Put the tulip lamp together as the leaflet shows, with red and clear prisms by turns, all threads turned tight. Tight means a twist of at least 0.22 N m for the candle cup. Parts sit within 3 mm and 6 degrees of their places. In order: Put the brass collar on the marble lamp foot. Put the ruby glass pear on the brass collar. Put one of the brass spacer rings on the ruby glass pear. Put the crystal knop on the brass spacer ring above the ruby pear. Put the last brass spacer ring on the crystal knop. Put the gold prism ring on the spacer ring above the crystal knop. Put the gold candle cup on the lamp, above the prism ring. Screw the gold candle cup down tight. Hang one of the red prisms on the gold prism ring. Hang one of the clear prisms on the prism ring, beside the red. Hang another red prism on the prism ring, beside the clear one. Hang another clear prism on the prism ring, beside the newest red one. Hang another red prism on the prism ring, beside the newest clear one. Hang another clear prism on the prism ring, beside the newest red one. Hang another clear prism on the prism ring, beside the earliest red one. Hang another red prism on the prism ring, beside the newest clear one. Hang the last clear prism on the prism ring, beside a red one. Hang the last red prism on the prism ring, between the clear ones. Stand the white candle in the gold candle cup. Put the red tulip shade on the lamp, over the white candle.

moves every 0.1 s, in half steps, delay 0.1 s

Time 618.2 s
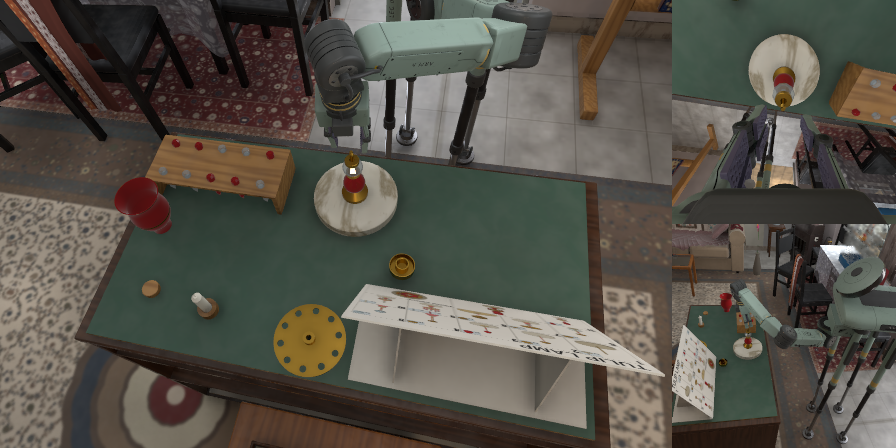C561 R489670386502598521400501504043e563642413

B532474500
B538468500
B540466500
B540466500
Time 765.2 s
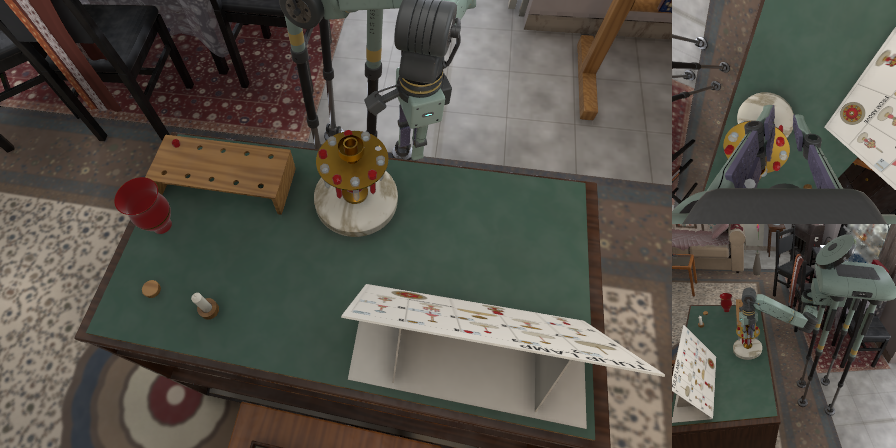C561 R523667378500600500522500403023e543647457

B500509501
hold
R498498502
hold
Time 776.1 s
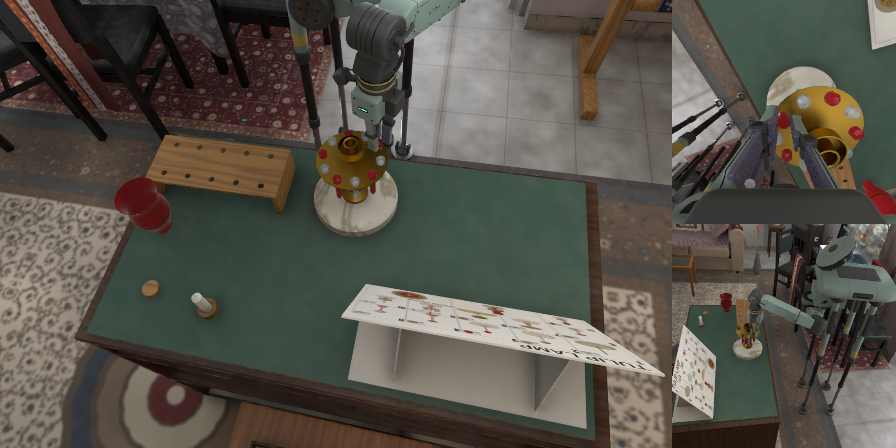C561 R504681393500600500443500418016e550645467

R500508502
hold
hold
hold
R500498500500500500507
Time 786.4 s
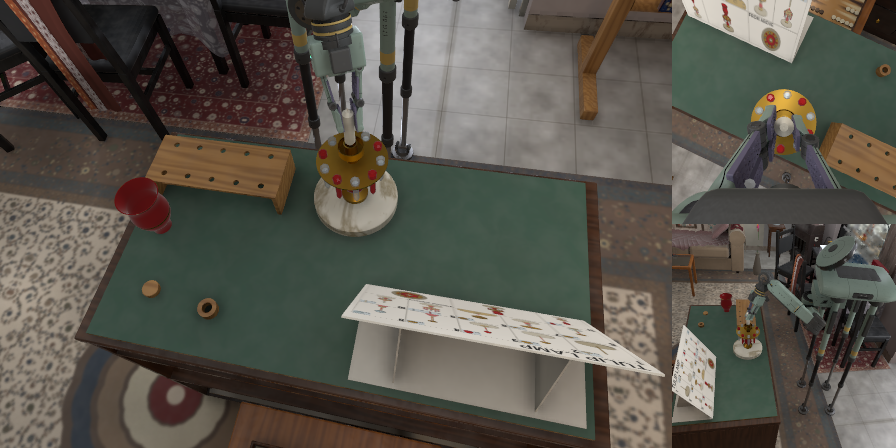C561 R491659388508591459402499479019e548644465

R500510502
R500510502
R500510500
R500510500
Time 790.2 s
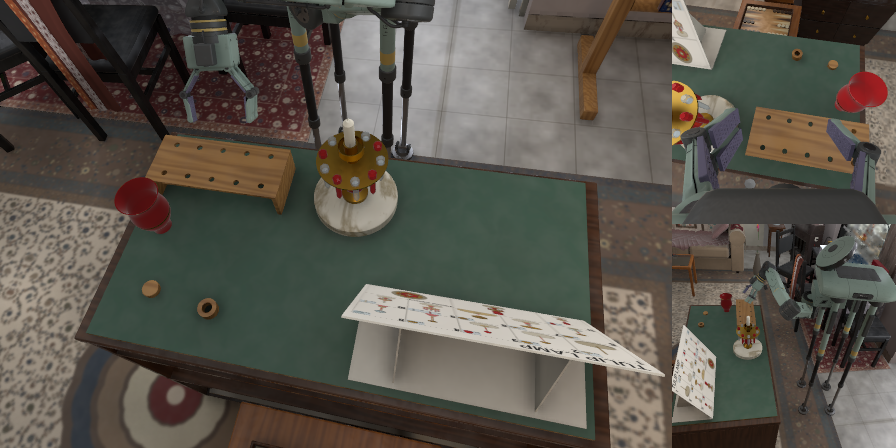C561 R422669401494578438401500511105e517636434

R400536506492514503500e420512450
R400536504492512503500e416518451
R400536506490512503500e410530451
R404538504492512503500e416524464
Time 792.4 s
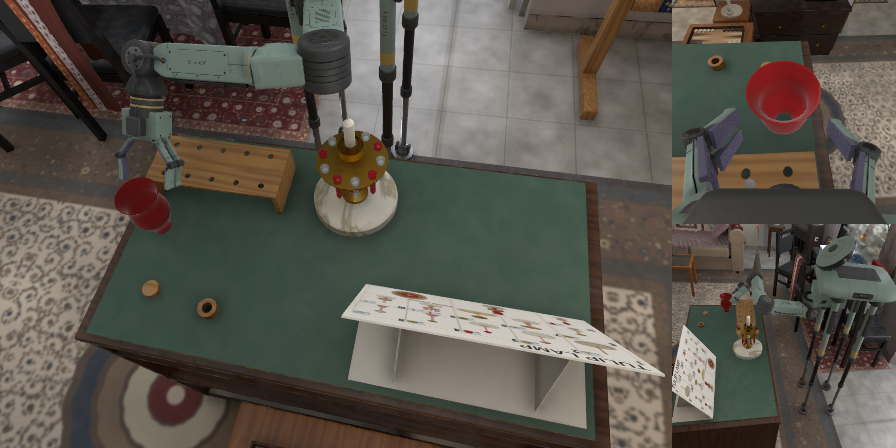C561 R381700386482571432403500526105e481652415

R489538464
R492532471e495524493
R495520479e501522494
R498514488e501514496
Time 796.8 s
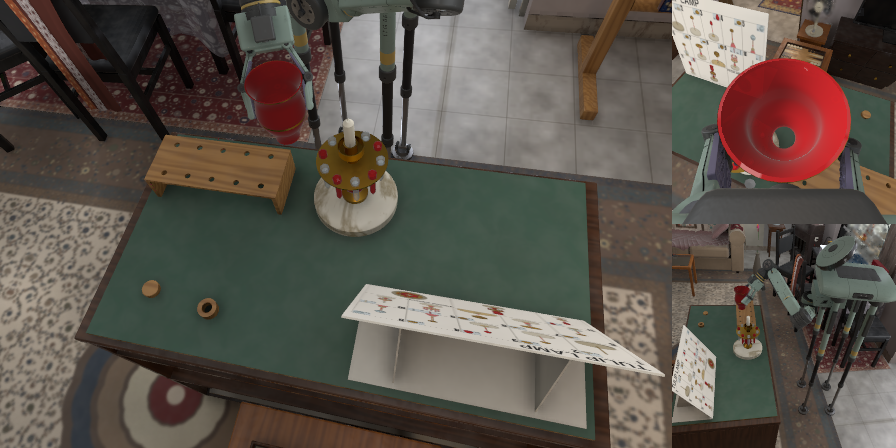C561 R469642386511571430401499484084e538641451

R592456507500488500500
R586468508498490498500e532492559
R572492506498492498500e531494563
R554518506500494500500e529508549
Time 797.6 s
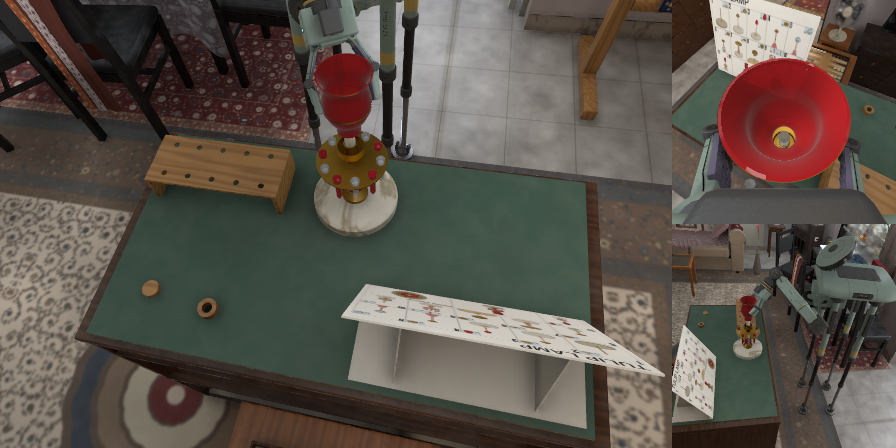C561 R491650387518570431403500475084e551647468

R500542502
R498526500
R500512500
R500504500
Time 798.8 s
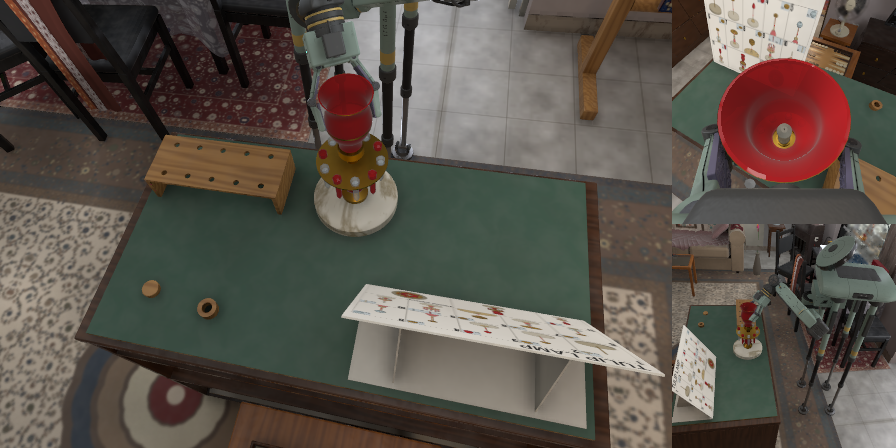C561 R491657387518572432403500475084e552650468

R501506496510500503500
R501506494506500501500
R501502494
R500502498496500499500
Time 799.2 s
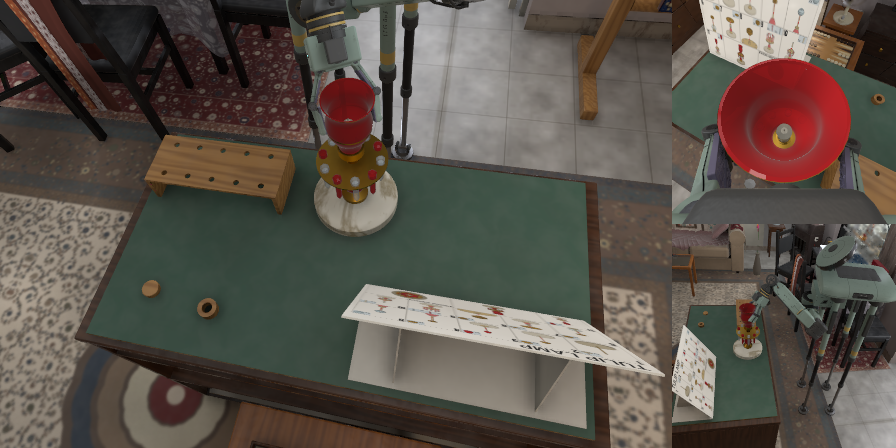C561 R491658386517576437403500475084e552650466

R499504504492500499500
R499504506492500499500
R499506506492500499500
R499508506494500499500
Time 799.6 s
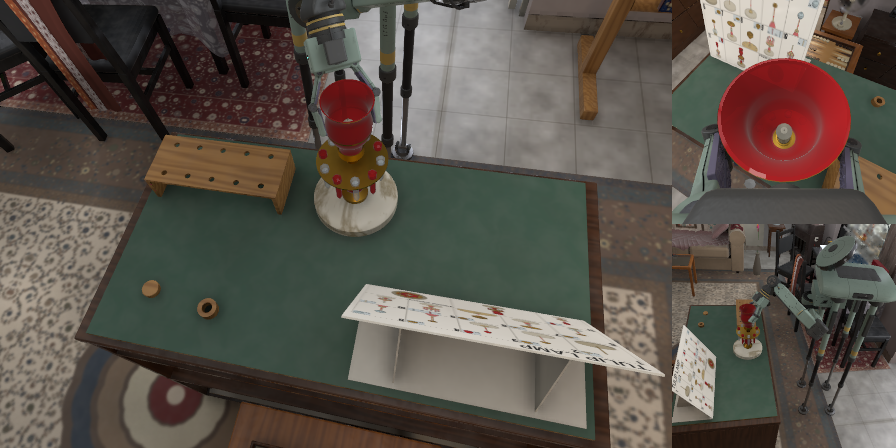C561 R491659387517572433403500475084e553652468

R499508504496500497500
R499508504
R500508502498500500500
R500506500
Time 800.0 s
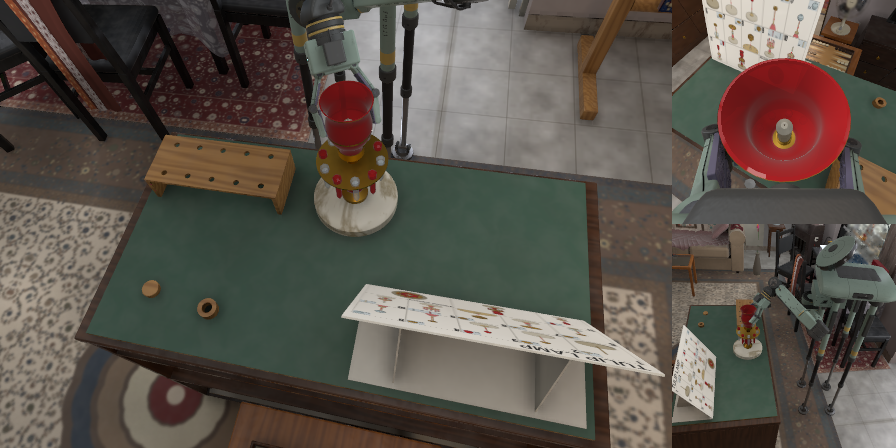C561 R491661388518571431403500475084e554653469

hold
hold
R500500500500500500520
hold
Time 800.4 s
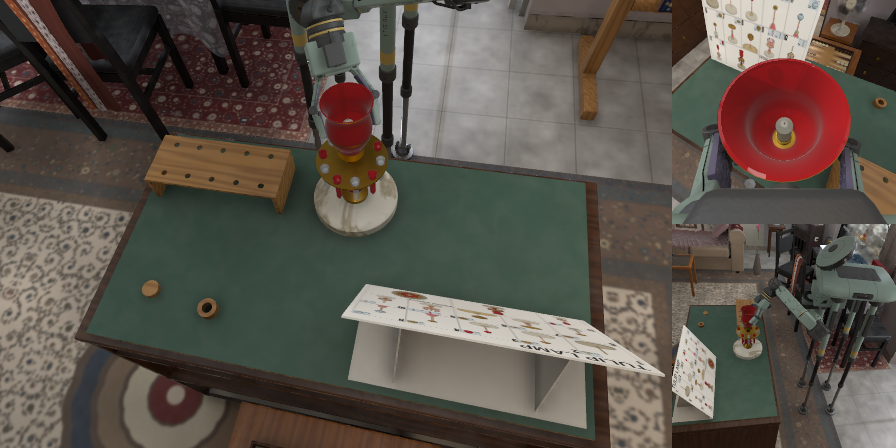C561 R491662388518570431403500475084e554653469

hold
hold
hold
hold
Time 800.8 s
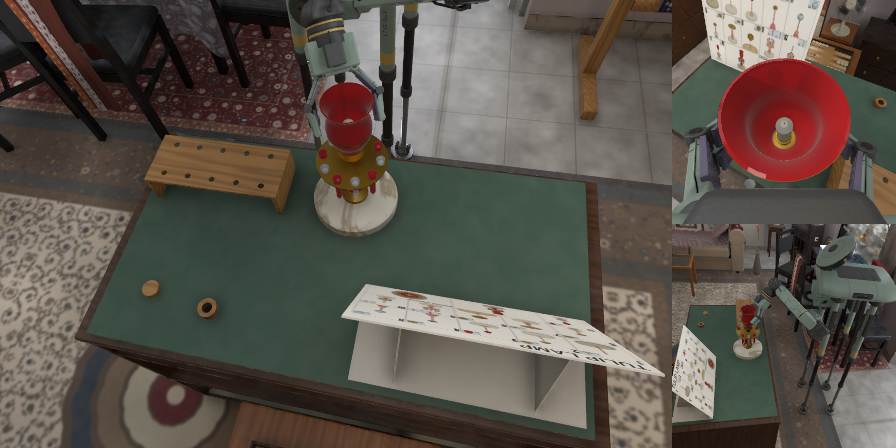C561 R491662388518570431403500475104e554653469

hold
hold
R496488512
R494474525
R490460541e496458530
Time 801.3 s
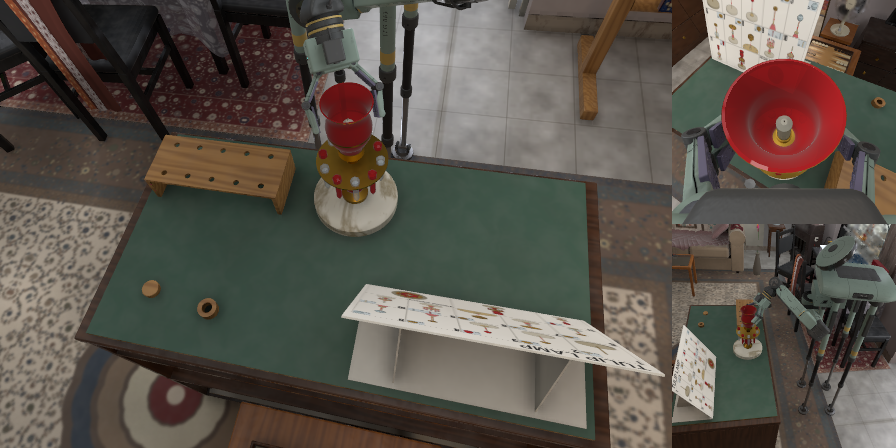C561 R490658392518570431403500475104e554651470

R486448553e492444539
R486444557e492456529
R486446553
R487452545
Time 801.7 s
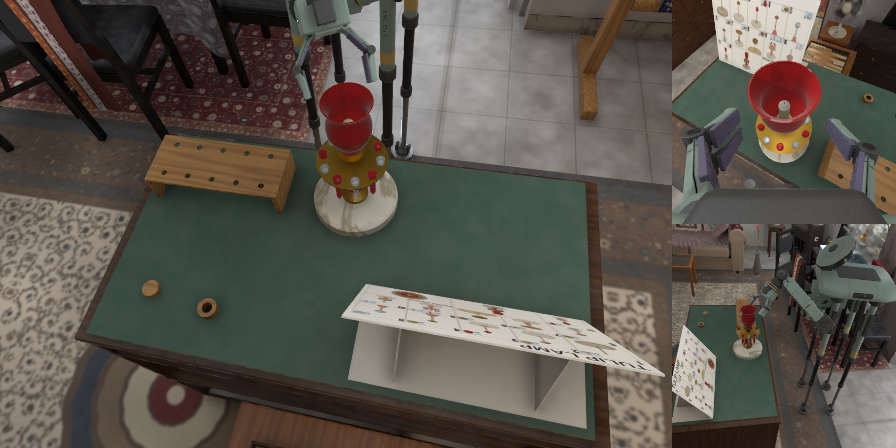C561 R487647402518570431403500475104e552642477

R491462535
R495474523e494490499
R496486514e496500487
R497494506e498504488
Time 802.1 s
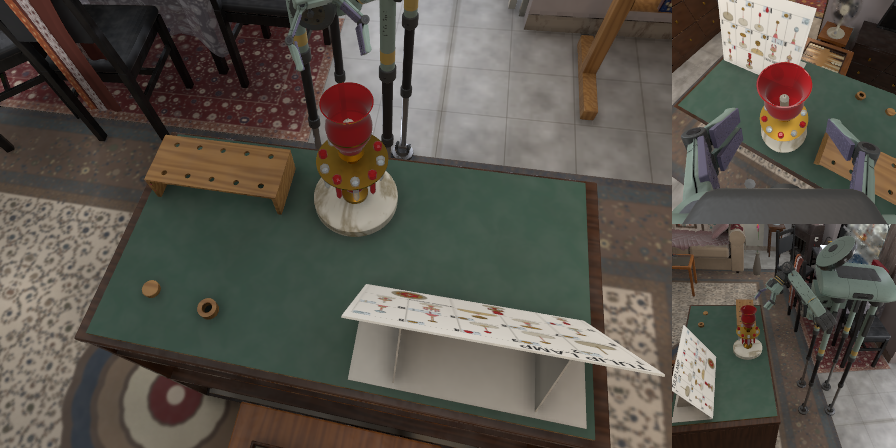C561 R486641408518570431403500475104e551639477

R500498502
hold
hold
hold
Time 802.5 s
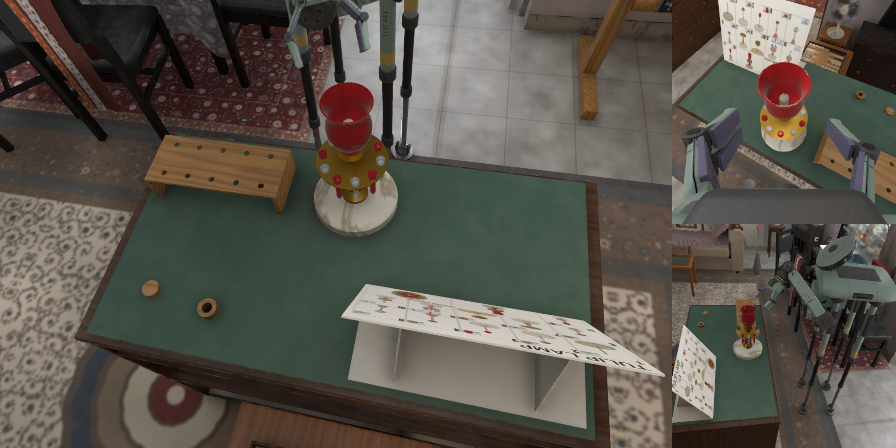C561 R486641408518570431403500475104e551639476

hold
hold
hold
hold
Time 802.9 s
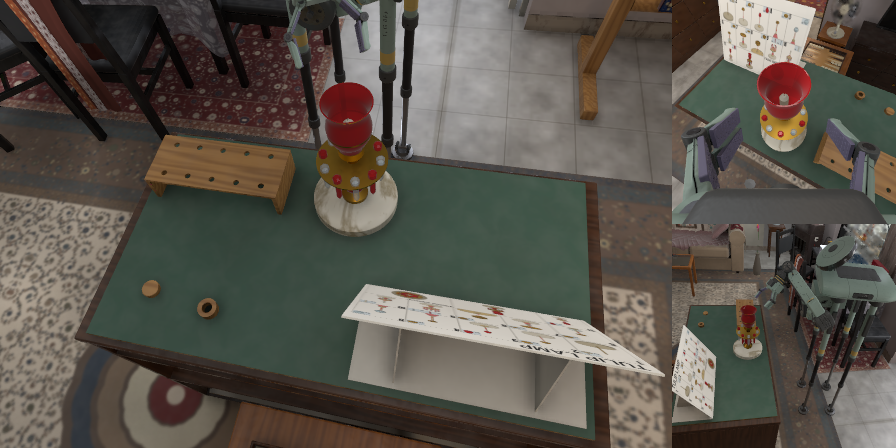C561 R486641408518570431403500475104e551639476

hold
hold
hold
hold
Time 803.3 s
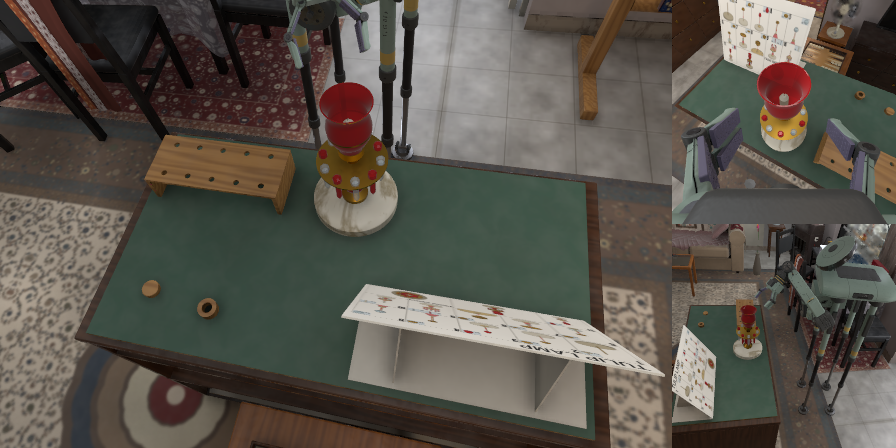C561 R486641408518570431403500475104e551639476

done
